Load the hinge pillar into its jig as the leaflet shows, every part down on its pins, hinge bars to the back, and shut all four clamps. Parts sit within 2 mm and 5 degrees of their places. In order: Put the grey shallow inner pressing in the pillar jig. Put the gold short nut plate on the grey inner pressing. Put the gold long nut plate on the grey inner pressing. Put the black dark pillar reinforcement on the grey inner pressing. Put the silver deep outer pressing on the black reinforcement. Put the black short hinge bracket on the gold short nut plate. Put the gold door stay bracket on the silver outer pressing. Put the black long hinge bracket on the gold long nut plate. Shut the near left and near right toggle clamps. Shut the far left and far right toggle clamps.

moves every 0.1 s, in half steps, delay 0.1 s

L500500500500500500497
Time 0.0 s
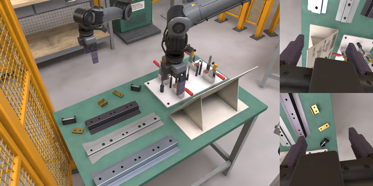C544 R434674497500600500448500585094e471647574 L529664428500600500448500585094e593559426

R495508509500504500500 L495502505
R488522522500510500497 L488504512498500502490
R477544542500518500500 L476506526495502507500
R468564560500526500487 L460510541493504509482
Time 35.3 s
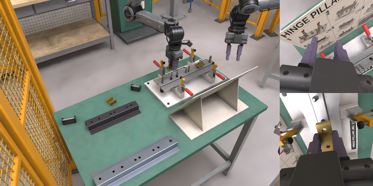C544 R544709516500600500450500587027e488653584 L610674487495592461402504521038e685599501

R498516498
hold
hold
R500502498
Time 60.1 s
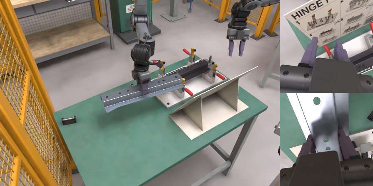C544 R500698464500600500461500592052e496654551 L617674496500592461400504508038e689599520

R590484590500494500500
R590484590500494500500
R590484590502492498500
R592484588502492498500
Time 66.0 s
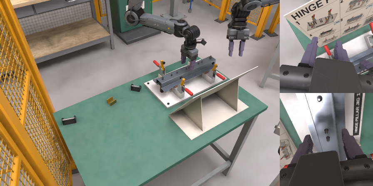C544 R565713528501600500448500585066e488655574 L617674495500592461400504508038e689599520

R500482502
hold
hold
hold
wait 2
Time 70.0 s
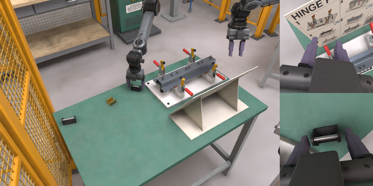C544 R488743515500600500404500528080e514651593 L617674495500592461400504508038e689599519

R500500500
hold
hold
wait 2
R502476500
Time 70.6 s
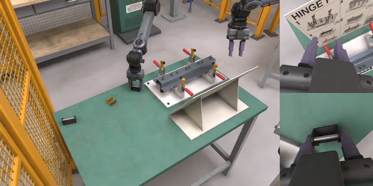C544 R488743515500600500404500528057e514651593 L617674495500592461400504508038e689599519

R504448499
R516418499500496500500
R532396497500492500500
R556396495502488500500
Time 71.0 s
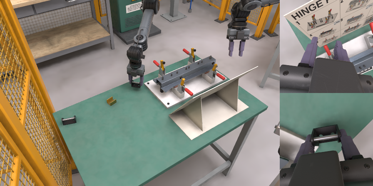C544 R490732515500600500404500527057e513650598 L617674495500592461400504508038e689599520

R578410495502482500500
R601434497500478500500
R614454501500474498500
R623470507502472498500
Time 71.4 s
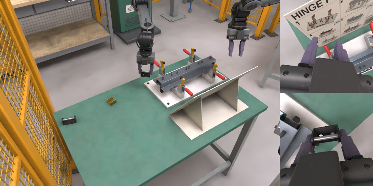C544 R506712514499600500401499515057e495648603 L617674495500592461400504508038e689599520

R624480513502472498500
R623486520500470498500
R622486526500470500500
R621486532500472500500
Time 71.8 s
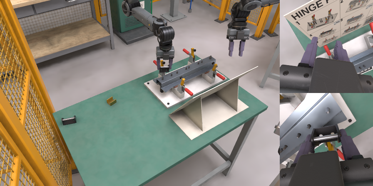C544 R530708516500600500400500496057e482650591 L617674495500592461400504508038e689599519

R620486536502472498500
R619486545502470498500
R616486551500470500500
R613486554500472500500
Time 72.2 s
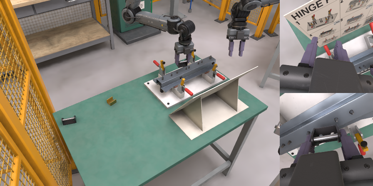C544 R559704525500600500404500471057e485654576 L617674495500592461400504508038e689599519

R609490558502472498500
R595510557502474498500
R575530550500480500500
R543534527500488500500
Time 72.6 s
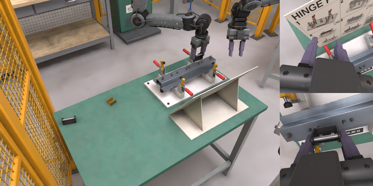C544 R582704538500600501412500452057e497656568 L617674495500592461400504508038e689599519

R518528509
R502518502
R500506500
hold
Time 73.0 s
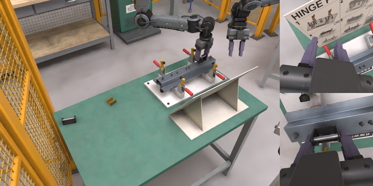C544 R588709542500600501415500448057e502656568 L617674495500592461400504508038e689599519

hold
R502500498498500498500
R502504498
R500510500
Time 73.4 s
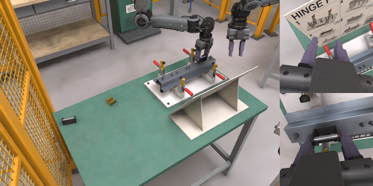C544 R588710542501600500415500448057e501656567 L617674495500592461400504508038e689599519

R500514500
R500516500
R502516500
R500512500
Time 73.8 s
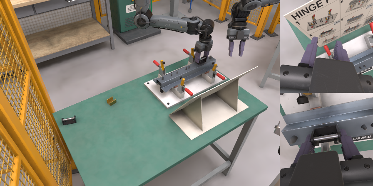C544 R588714542500600500415500448057e501656567 L617674495500592461400504508038e689599519

R500508500
hold
hold
R500500500500500500514
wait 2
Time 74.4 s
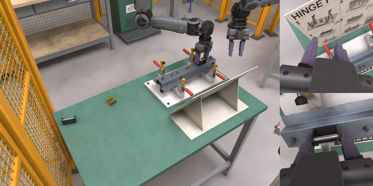C544 R588715542500600500415500448057e501656567 L617674495500592461400504508038e689599519

hold
hold
hold
R500498500
R500486500
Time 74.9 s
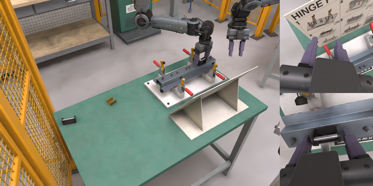C544 R588715542500600500415500448071e501656567 L617674495500592461400504508038e689599519

R500472500
R500466500
R500470500
R500482500
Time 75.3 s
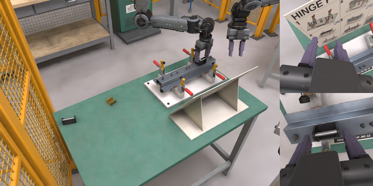C544 R588710542501600500415500448071e501656567 L617674495500592461400504508038e689599519

R500494500
hold
hold
R498476498500502500500
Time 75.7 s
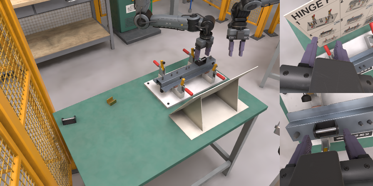C544 R588708542500600500415500448071e501656567 L617674495500592461400504508038e689599519

R489452494500504500500
R459442483500512500500
R426448470500520500500
R400478460500528500500
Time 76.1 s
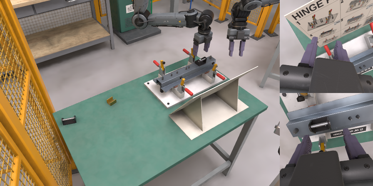C544 R584699540501600500413500451071e498656567 L617674495500592461400504508038e689599520

R389510456500532500497
R387524454500532502500
R387526454500532502500
R386528452498532500500
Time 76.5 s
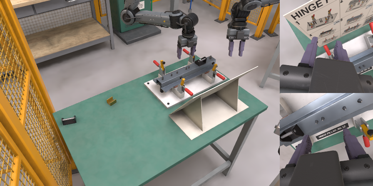C544 R558699529501600500403501475070e483653575 L617674495500592461400504508038e689599520

R387530454498532500496
R387528454500532502500
R388528452500534502500
R386528450498534500500
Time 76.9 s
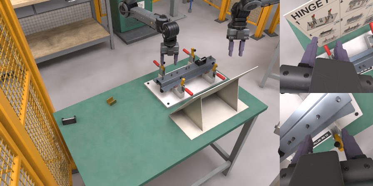C544 R533705519501600500400501500065e479650590 L617674496500592461400504508038e689599520

R384528453498532502495
R385530455498532502500
R384528451498532502500
R385528455500532502500
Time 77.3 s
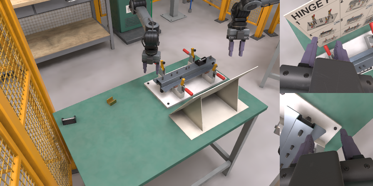C544 R508711509501600499403501524060e494650598 L617674495500592461400504508038e689599520

R385528455500534502500
R387528454500534502500
R386528452500532502500
R386528452500532500500
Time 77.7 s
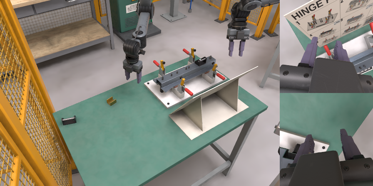C544 R483717499500600500412500548060e505654587 L617674496500592461400504508038e689599519

R388530452498532500500
R395540455498530502500
R404548462500528502500
R439554474500518502500
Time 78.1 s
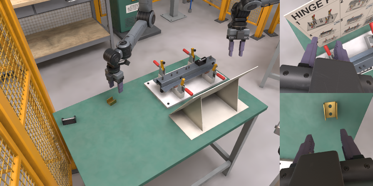C544 R459725489500600499426501567060e505656568 L617674495500592461400504508038e689599519

R476552488500508500500
R496534499
hold
hold
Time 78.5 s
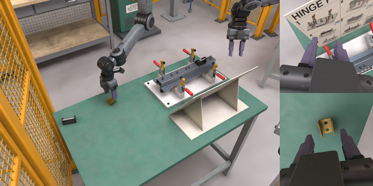C544 R453733487501600500430501571060e502655558 L617674495500592461400504508038e689599519

hold
R502502500
hold
R500508500
R500520500
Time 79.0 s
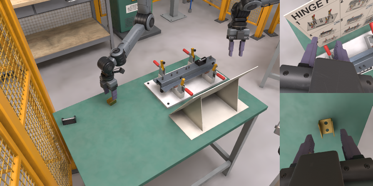C544 R453733487500600500430501571060e503655558 L617674495500592461400504508038e689599519

R500534500500500502500
R500548500
R500548500500498500500
R500534500
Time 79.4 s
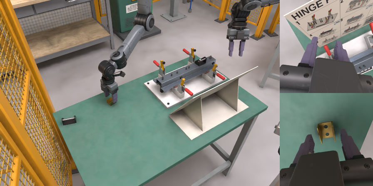C544 R453739487500600500430500571060e502655556 L617674495500592461400504508038e689599519

R500518500500500500463
R500508500
hold
hold
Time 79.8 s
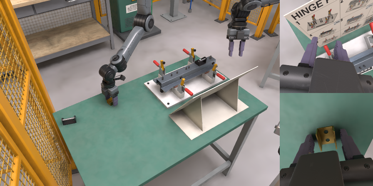C544 R453746487500600500429500571059e502655553 L617674495500592461400504508038e689599519

hold
hold
hold
hold
R502476500
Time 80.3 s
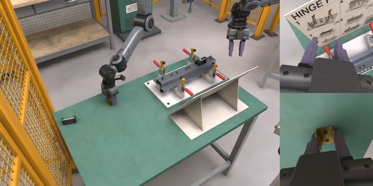C544 R453746487500600500429500571035e502655553 L617674495500592461400504508038e689599519

R507450503
R526424510500502500500
R552410520500504500500
R580422529500504500500
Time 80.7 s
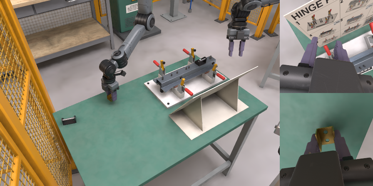C544 R455735488499600500430500571035e504656559 L617674495500592461400504508038e689599519

R599444536502506500500
R611460542502506500500
R613468544500506498500
R613472544500508498500
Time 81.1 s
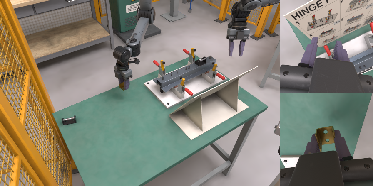C544 R476721495499600500433499574035e505655578 L617674495500592461400504508038e689599519

R615470541502508500500
R615470541502506500500
R615472541500506498500
R617472541500506498500
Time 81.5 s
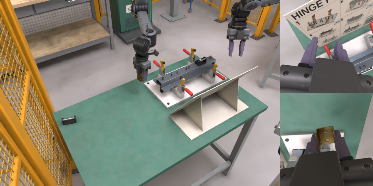C544 R498715503499600500436499577035e495653591 L617674495500592461400504508038e689599520

R615470543502506498500
R613470542502506498500
R615470543502508500500
R615470543500508500500
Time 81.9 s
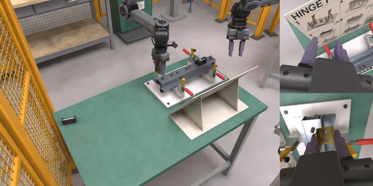C544 R526708514500600500440500580035e478651585 L617674495500592461400504508038e689599519

R613472542500506498500
R615476543502506498500
R613488542502508500500
R591524531500506500500
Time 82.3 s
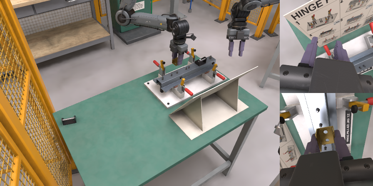C544 R552702524500600500445500583035e477652566 L617674496500592461400504508038e689599519

R567558523
R537556514500502500500
R511536504
R499518496
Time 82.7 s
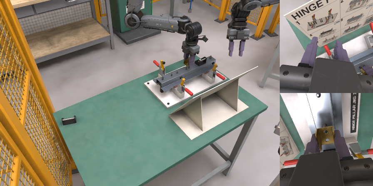C544 R567710530499600500447499585035e488655565 L617674496500592461400504508038e689599519

hold
hold
hold
hold
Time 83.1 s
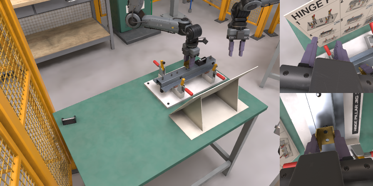C544 R567713529499600500448500585035e489655566 L617674495500592461400504508038e689599519

hold
R498502500500500498500
R498504500
R500510500
R502516498
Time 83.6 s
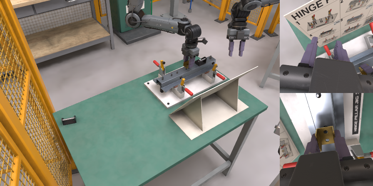C544 R566713529500600500448500585035e489655568 L617674495500592461400504508038e689599519

R500518500
R498518502
R500514500
R502508500
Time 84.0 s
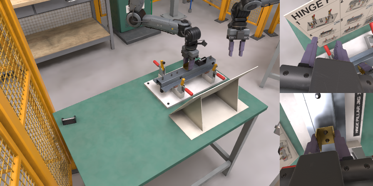C544 R566717529500600500448500585035e491655571 L617674495500592461400504508038e689599519

hold
hold
R500500500500500500514
hold
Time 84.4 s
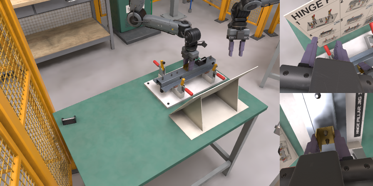C544 R567718529500600500448500585035e492655572 L617674495500592461400504508038e689599519

hold
hold
R500498500
R500482500
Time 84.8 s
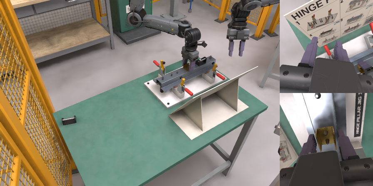C544 R567718529500600500448500585049e492655571 L617674495500592461400504508038e689599519

R498466500
R498460498
R500462500
R500476502
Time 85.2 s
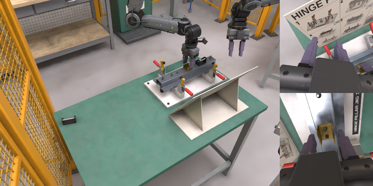C544 R566712529500600500448500585049e489655567 L617674495500592461400504508038e689599519

R500492500
hold
hold
B500499501
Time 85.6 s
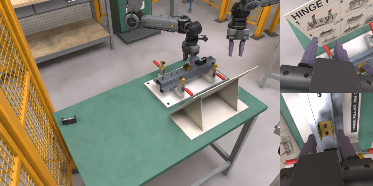C544 R566709529500600500448500585049e488655564 L617674495500592461400504508038e689599519

B501495510
B502487525
B503478542
B504471555
